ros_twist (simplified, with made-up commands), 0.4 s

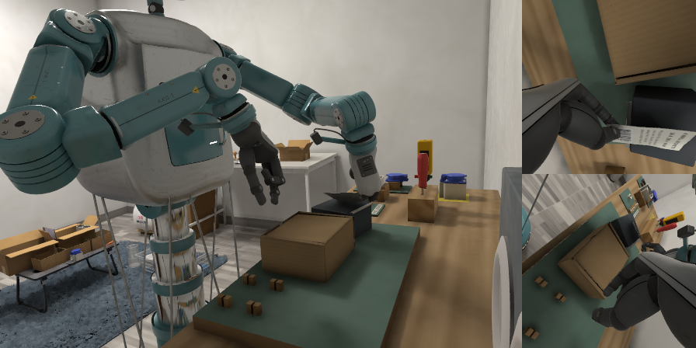R 394 -140 982, 29 -25 -92, 11 97 -23, 13, tips 15 27 125, 15 67 125, 6 43 74. L 493 145 922, -25 77 -59, -49 43 76, 0, tips 13 -40 123, 17 -49 124, 7 -44 65. Base. Camera 701 -682 1139, -50 85 -18, 87 49 -8

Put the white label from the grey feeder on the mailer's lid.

right_twist: {linear: {x: 0.000, y: 0.000, z: 0.000}, angular: {x: 0.00, y: 0.00, z: 0.00}}
right_gripper: {position: 0.012}
right_thumb: {thumb_x: 0.000, thumb_y: 0.000, thumb_z: 0.000}
right_index: {index_x: 0.000, index_y: 0.000, index_z: 0.000}
right_middle: {middle_x: 0.000, middle_y: 0.000, middle_z: 0.000}
left_twist: {linear: {x: -0.025, y: -0.017, z: 0.129}, angular: {x: -0.03, y: 0.06, z: 0.41}}
left_gripper: {position: 0.000}
left_thumb: {thumb_x: 0.003, thumb_y: -0.005, thumb_z: -0.002}
left_index: {index_x: 0.001, index_y: 0.004, index_z: -0.002}
left_middle: {middle_x: 0.000, middle_y: -0.003, middle_z: -0.002}
cmd_vel: {linear: {x: 0.000, y: 0.000}, angular: {z: 0.000}}
